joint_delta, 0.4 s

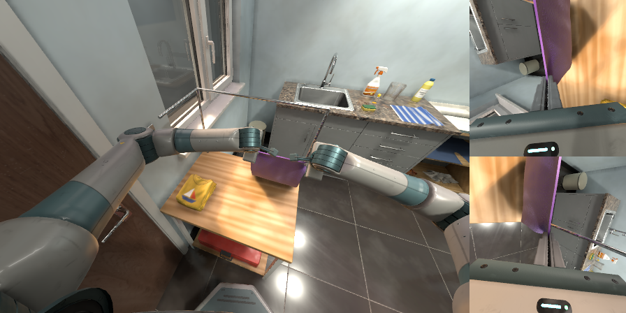R joints 56 49 -65 128 30 -98 -8, 626 -285 1114, 63 -18 -76, 73 -21 65, 3. L joints 75 16 -87 104 37 -80 -16, 690 -60 1114, 62 -18 -76, -73 22 -65, 3. Torso joints 901. Base. Head 4 45. Camera 138 4 1628, 70 5 -71, 7 -100 0

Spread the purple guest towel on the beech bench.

R446500471545446484542497 L458521477562456479541498 B500500500 E500500
